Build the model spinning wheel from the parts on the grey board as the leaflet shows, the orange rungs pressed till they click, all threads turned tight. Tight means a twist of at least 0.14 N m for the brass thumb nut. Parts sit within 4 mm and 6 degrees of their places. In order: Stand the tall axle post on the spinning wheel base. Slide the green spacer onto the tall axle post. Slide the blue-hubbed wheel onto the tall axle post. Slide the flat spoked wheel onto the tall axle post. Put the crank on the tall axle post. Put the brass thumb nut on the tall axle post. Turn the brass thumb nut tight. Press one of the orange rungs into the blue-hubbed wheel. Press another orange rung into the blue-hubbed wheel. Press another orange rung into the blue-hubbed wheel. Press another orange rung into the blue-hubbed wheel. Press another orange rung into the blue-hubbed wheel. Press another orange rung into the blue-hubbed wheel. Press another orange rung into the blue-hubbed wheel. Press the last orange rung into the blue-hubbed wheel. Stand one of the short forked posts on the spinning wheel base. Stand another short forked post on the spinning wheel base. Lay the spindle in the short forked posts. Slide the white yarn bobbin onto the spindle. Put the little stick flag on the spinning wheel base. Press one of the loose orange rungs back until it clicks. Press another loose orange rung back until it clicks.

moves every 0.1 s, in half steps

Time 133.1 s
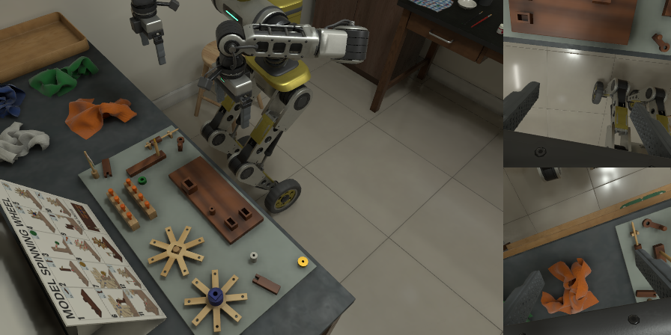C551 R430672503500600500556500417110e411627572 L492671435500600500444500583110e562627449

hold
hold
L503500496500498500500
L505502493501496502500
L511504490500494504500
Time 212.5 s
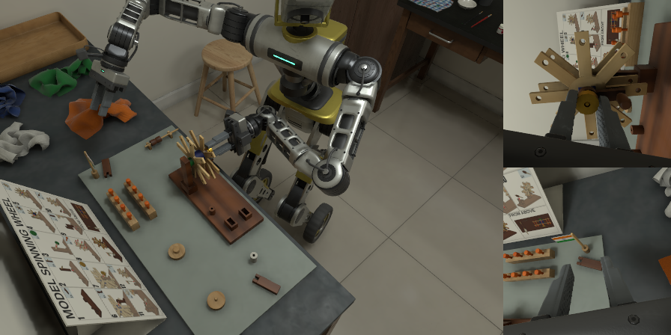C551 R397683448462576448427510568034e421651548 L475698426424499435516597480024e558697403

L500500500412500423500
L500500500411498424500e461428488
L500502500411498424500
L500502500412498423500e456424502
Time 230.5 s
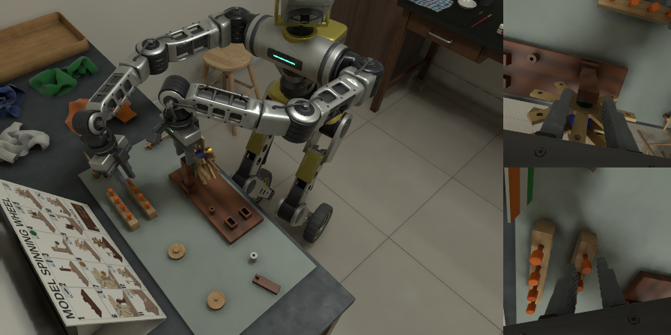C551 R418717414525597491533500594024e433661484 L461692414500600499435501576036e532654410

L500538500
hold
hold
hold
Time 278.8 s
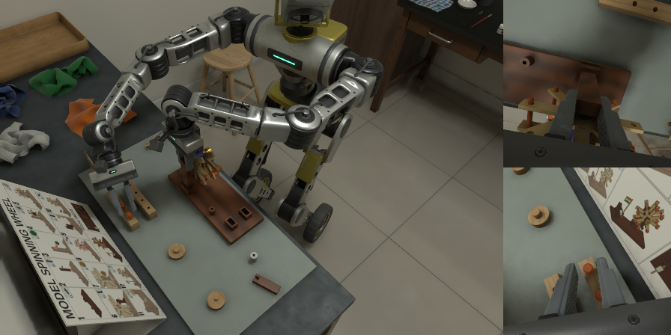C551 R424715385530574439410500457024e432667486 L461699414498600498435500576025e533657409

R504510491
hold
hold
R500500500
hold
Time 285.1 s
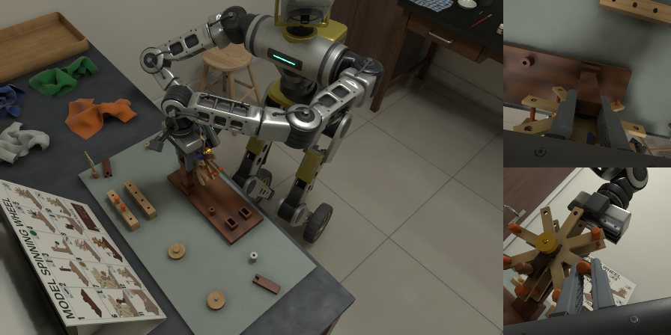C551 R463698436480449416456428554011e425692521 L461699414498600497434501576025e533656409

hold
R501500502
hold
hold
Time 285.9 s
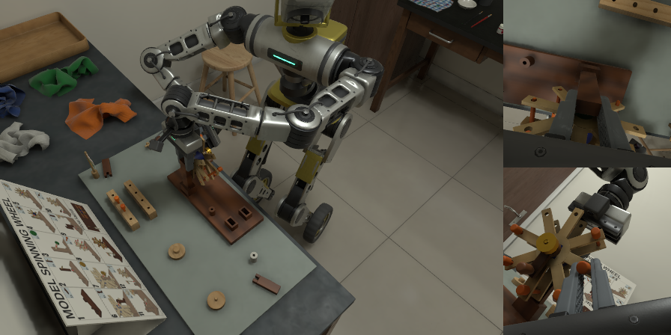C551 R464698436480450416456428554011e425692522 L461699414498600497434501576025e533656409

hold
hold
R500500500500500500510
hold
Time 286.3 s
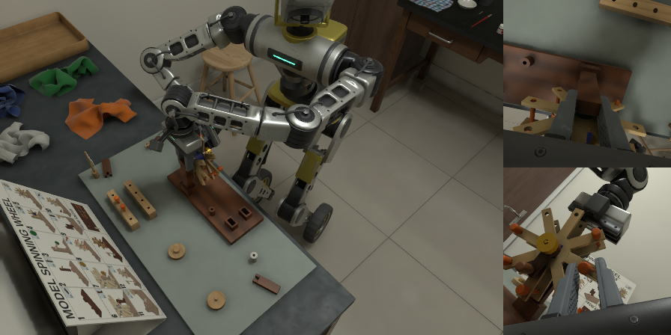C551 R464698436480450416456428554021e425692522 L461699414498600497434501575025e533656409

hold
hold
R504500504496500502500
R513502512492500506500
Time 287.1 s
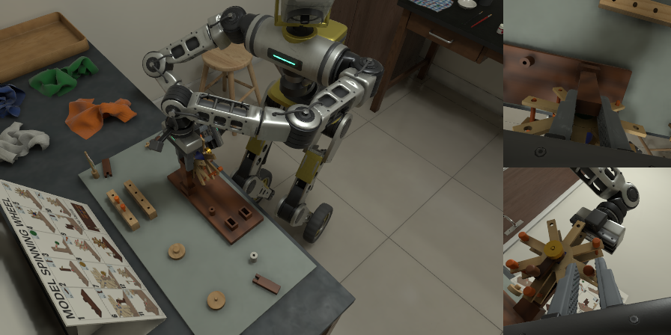C551 R468699440485441420462429560021e426695521 L461699414498600497434501575025e533656409

R509502509494498505500
R504500504
hold
hold
hold
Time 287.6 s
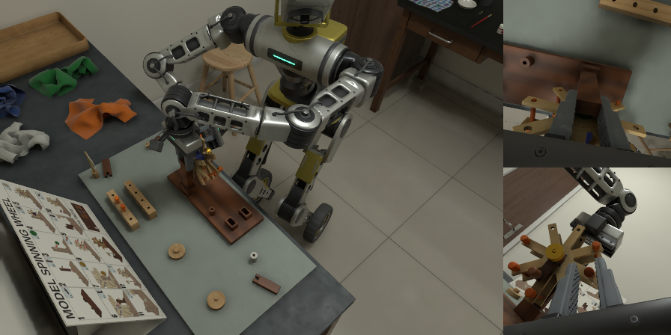C551 R469699441487439422463430561021e426695521 L461699414498600497434501575025e533656409

R497498499500498500500
R495498498500496500500
hold
R497500499
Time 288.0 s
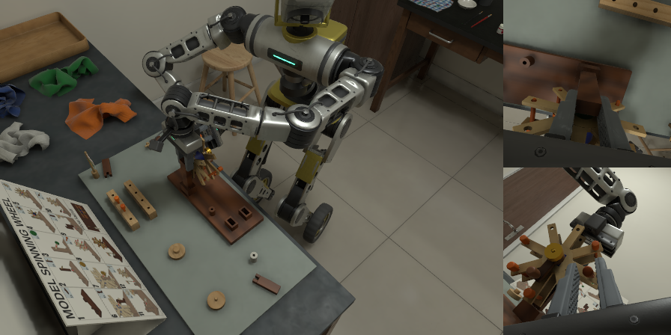C551 R468698441488439422462430560021e426695521 L461699414498600498434501575025e533656409

hold
hold
R500500500498500501479
hold
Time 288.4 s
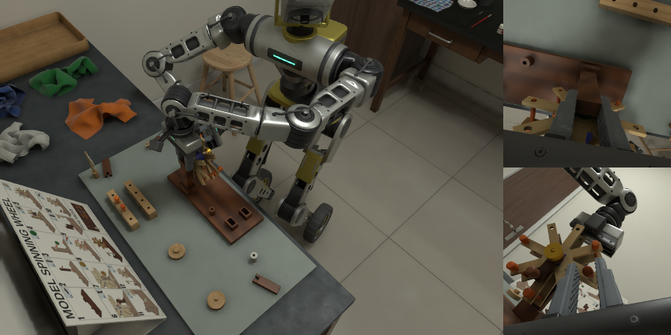C551 R468698441488439422462430561012e426695521 L461699414498600498434501575025e533656409

hold
hold
R500498500502500499500
R502496499507502492500
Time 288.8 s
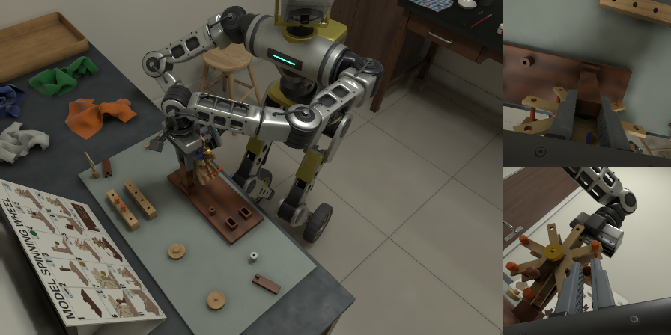C551 R468698441488438422462430561011e426695521 L461699414498600498434501576025e533656409

R502492499513506485500
R502490499518506482500e497496504
R500490500516506483500e496494502
R496494496510504488500
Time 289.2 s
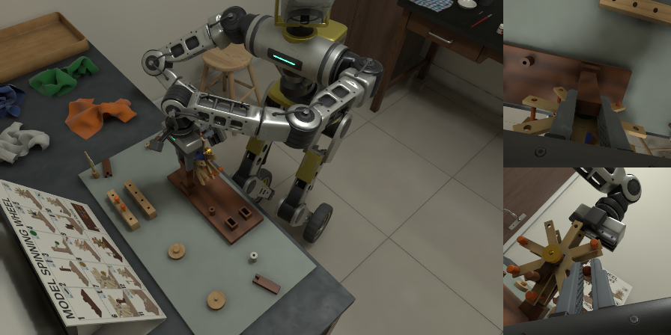C551 R469696441478450416456429555011e426694522 L461699414498600498434501575025e533656409

R491498491
R487500488
R486500489
R490500494
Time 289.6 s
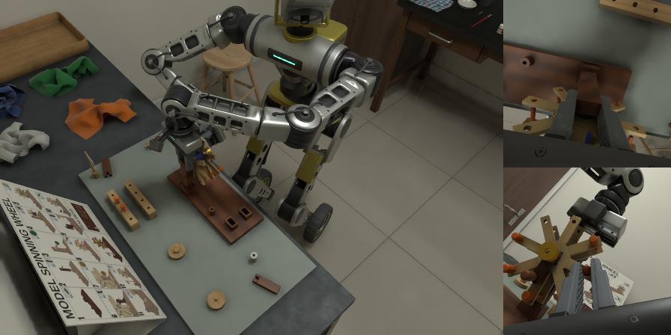C551 R466696439476451416455429554011e425693522 L461699414498600498434501575025e533656409

hold
hold
L502504504
hold
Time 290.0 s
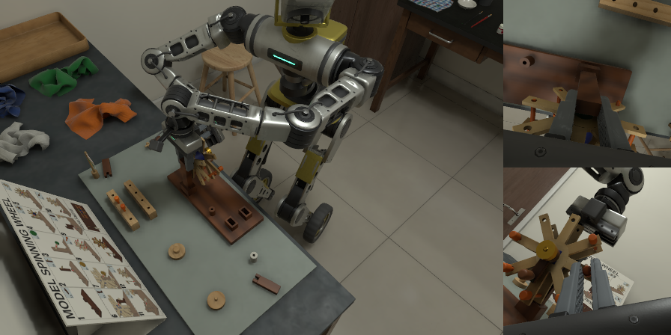C551 R466696438476451416455429554011e425693522 L461699414498600498434501576025e533656409

R498500496
R494498492
R491498491
R491500491
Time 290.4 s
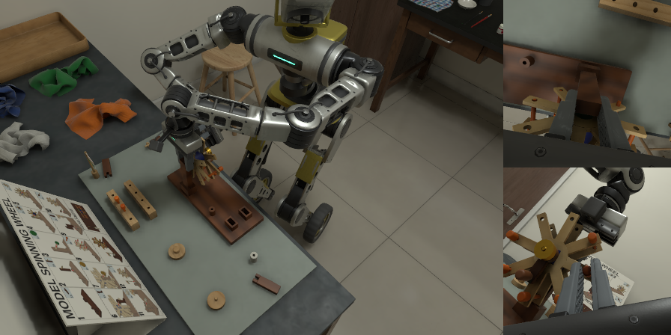C551 R465696437476451416455429554011e425693522 L461699414498600498434501576025e533656409

hold
R497500499
R500500500502500499500
hold
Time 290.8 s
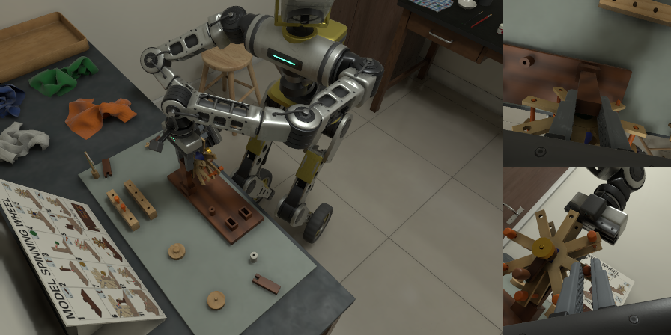C551 R464696437476451416455429554011e425692522 L461699414498600498434501576025e533656409

hold
R497504499
R496510497
R496512497
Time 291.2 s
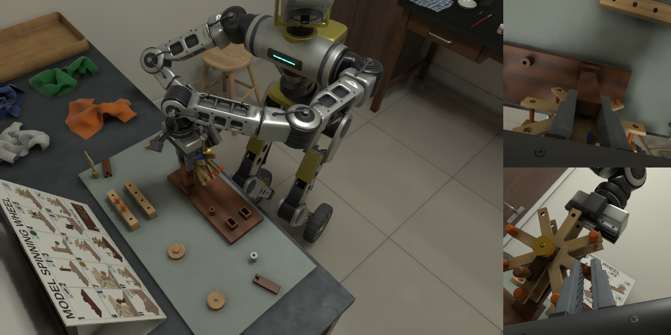C551 R464697436476452416455429554011e425692522 L461699414498600498434501576025e533656409

R494510496
R488504490 L503504505
R481500485 L504504507
R480500483 L506504508
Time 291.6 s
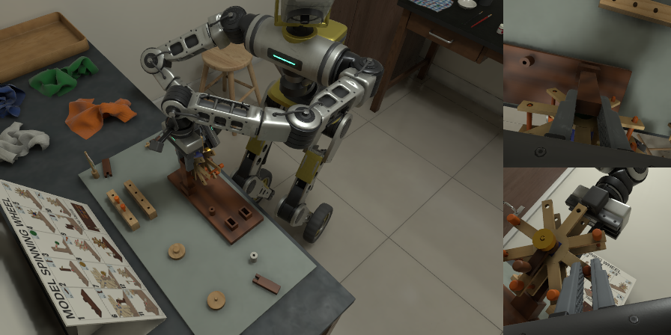C551 R462698435477452416455429554011e425692522 L461699414498600498434500575025e533656409

R479500481
R490500489 L504504509
R504498500e499498494 L502504508
R509498504
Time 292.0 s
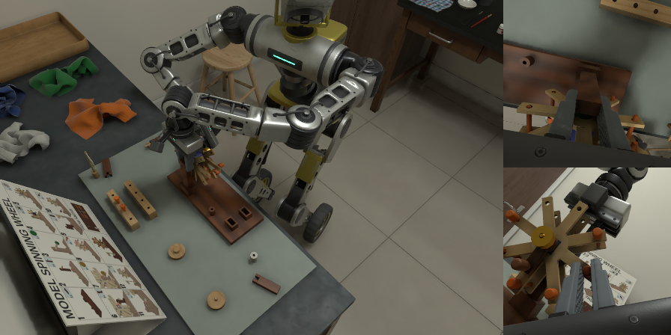C551 R461698434477452416454429553011e425692522 L461699413498600498434500575025e533656409

R510498506 L501504506
hold
hold
hold
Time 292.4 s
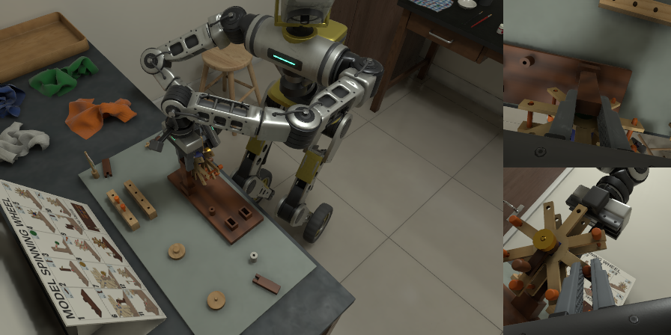C551 R462698435476452416455429554011e425692521 L461699414498600498435501576025e533656409

R501500502500498500510
R501500502500500500509
hold
hold
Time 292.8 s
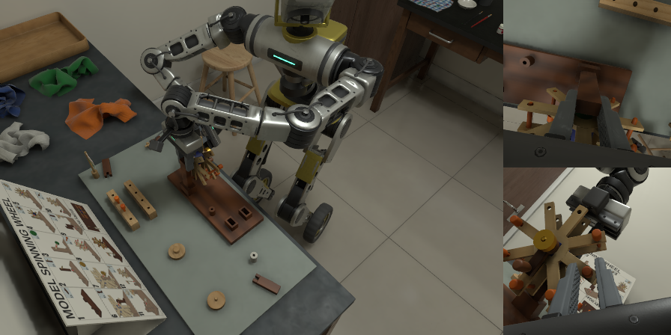C551 R463698436476452416455429554020e425692522 L461699414498600498435501576025e533656409

R510502511503498501500
R528504529508498498500
R518514531522498496500
R479524520542496490500
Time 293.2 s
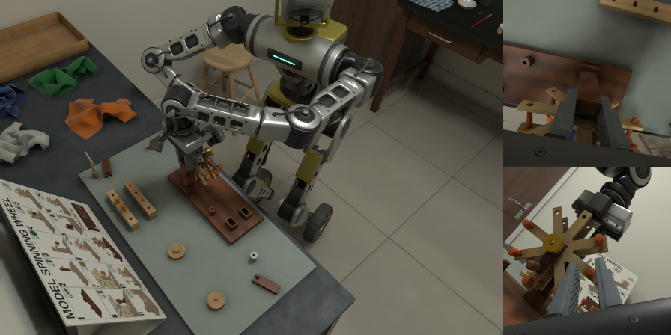C551 R466699439476456413454427550020e425692525 L461699414499600498435501576025e533656409

R442530500555496488500e471422572
R420528484556496487500
R416522471551494477500
R419514464544496458500
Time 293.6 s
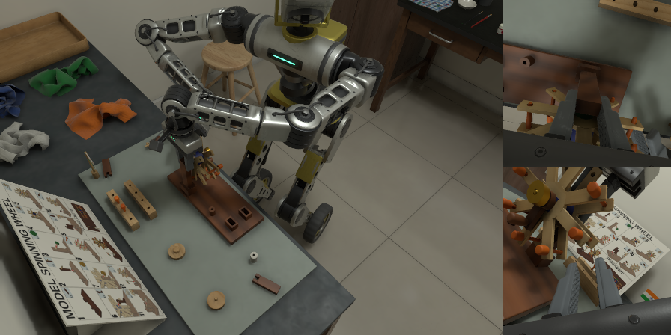C551 R451705437477499403443419514020e420676540 L461699414499600498434501576025e533656409

R433508464531502437500
R447504466521510420500
R455502469512516413500
R462500470510522412500
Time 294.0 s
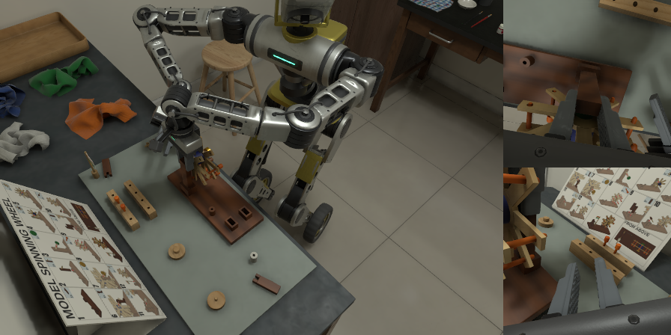C551 R438706430480527406409459507020e420668543 L461699414499600498434501576025e533656409

R467500470508528413500
R470500471507530416500e494474474
R472500471507534416500e495476471
R473498473508538418500e496482469
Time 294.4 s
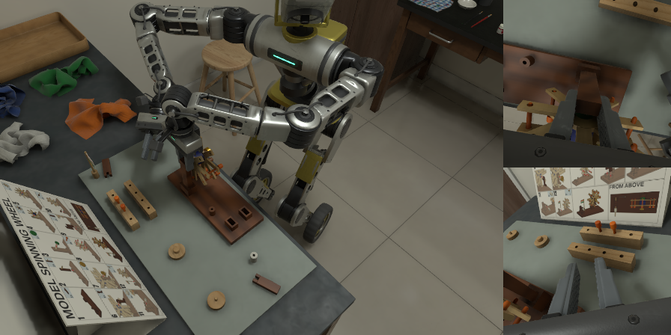C551 R432706424483542411404512524020e419663538 L461699414499600498434501576025e533656409

R478496473507542420500e497486468 Le498502501
R478496473505544421500e499488467
R479498472506546423500
R481496471505548426500
